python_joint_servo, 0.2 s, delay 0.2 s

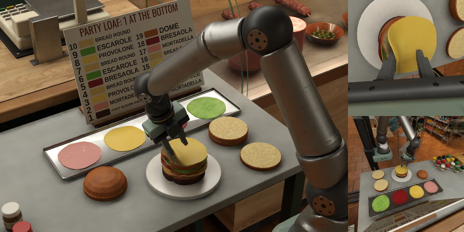R joints 66 24 2 110 -23 57 40, 169 -425 113, -34 0 -94, -94 0 34, 36. Torso joints 512. Camera 820 605 1070, -43 -69 -58, -84 53 -1
arm.servo_j([1.154, 0.412, 0.041, 1.926, -0.394, 0.999, 0.707])
arm.gripper.move(0.036)
torso.move(0.512)

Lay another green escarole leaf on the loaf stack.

arm.servo_j([1.159, 0.391, 0.042, 1.896, -0.378, 1.041, 0.680])
